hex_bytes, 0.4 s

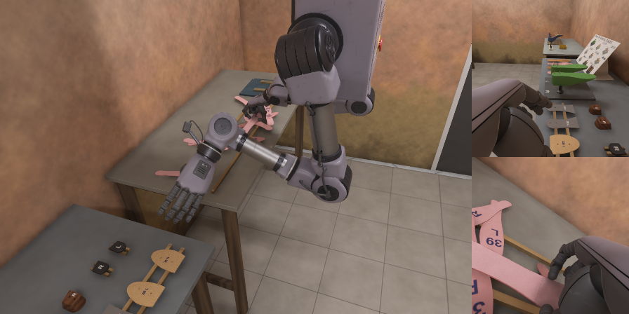R 20 757 1324, -9 99 7, -82 -12 57, 19, tips 16 23 108, 23 69 109, 5 44 66, -12 41 60, -27 39 54. L -214 575 636, -61 79 4, 13 5 99, 96, tips 15 12 123, 26 -105 124, 5 -106 125, -16 -106 122, -40 -102 103. Base. Camera 1628, -5 58 81, 100 9 0

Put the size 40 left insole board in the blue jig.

7928626B46A768652CD6B8008008008008008008008067F380080F7F0800800800800800800800800800000800800800800800800800800800800800800800800800800800800
